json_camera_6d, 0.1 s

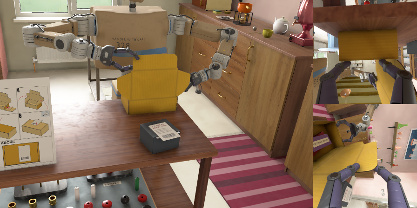R -92 -180 1358, 96 21 19, 28 -78 -56, 25, tips 0 -21 146, 0 21 147. L 80 -79 1553, -92 37 -14, 31 44 -85, 70, tips 0 43 146, 0 -43 146. Base. Camera 1497, 6 -89 -44
{"right": {"position": [-0.092, -0.180, 1.358], "rotation": [-0.030, -0.588, 0.808, 0.279, -0.781, -0.558], "gripper": 0.025, "thumb": [0.000, -0.021, 0.146], "index": [0.000, 0.021, 0.147]}, "left": {"position": [0.080, -0.079, 1.553], "rotation": [0.253, 0.820, 0.514, 0.306, 0.436, -0.846], "gripper": 0.070, "thumb": [0.000, 0.043, 0.146], "index": [0.000, -0.043, 0.146]}, "base": [0.000, 0.000, 0.000]}

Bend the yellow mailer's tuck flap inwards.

{"right": {"position": [-0.096, -0.179, 1.370], "rotation": [-0.084, -0.320, 0.944, 0.259, -0.921, -0.289], "gripper": 0.024, "thumb": [0.000, -0.021, 0.146], "index": [0.000, 0.020, 0.147]}, "left": {"position": [0.078, -0.070, 1.559], "rotation": [0.267, 0.810, 0.522, 0.308, 0.441, -0.843], "gripper": 0.071, "thumb": [0.000, 0.043, 0.146], "index": [0.000, -0.043, 0.147]}, "base": [0.000, 0.000, 0.000]}
